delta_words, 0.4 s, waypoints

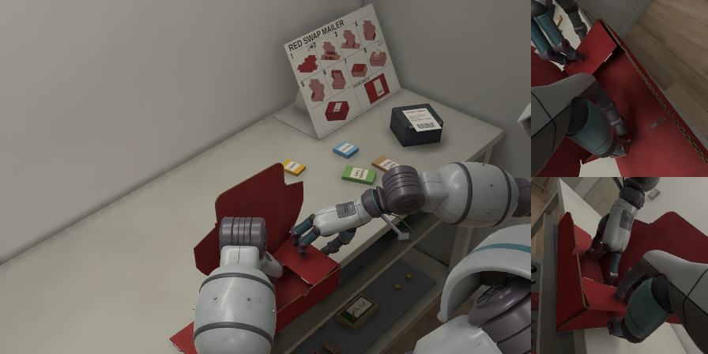R 111 1079 1159, -35 91 21, -93 -31 -20, 34, tips 22 30 153, 30 84 154, 6 85 154. L -45 1123 1043, -41 91 -1, -64 -29 -71, 63, tips 18 -33 155, 29 -51 145, 6 -182 132. Base. Camera 1154, 0 60 80, 100 0 0

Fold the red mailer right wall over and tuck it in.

R down 25 tipnear 2 ccw 8 tipright 7 close 2t500501500i500498499m500498500 L left 2 down 14 near 2 tipnear 7 ccw 1 tipleft 4 close 10t501487498i500509494m499497498 B500500500
